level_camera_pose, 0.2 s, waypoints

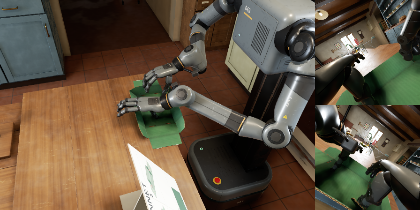R 14 746 862, -32 93 -17, -91 -36 -23, 68, tips 17 5 124, 27 89 125, 6 89 124, -16 90 121. L -61 766 730, -43 90 9, 90 42 12, 96, tips 17 37 106, 32 -129 106, 6 -131 108, -20 -130 104. Base. Camera 799, 2 70 72, 100 -3 0
R504687465468593483409464477068t500500500i500500500m500500500r500500500 L485692432457590509590542512096t500500500i500500500m500500500r500500500 B500500500

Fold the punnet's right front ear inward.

R505687465469593482409465477069t500500499i500499500r500498500 L485694432454588507588545512096t498497502i500500499m500501500r500500501
